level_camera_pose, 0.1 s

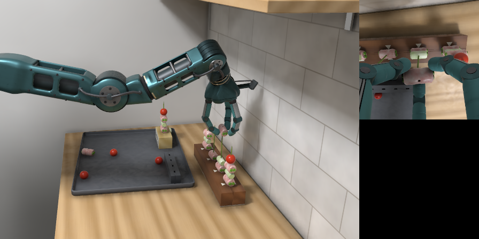R 135 405 1020, 13 99 2, -38 7 -92, 29, tips 0 -22 152, 20 12 152, -20 12 151. Base. Camera 587, 0 35 94, 100 -1 0
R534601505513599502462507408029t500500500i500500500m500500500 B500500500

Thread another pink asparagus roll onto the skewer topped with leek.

R534600505513599502462507408014t499500500i497501500m504498498
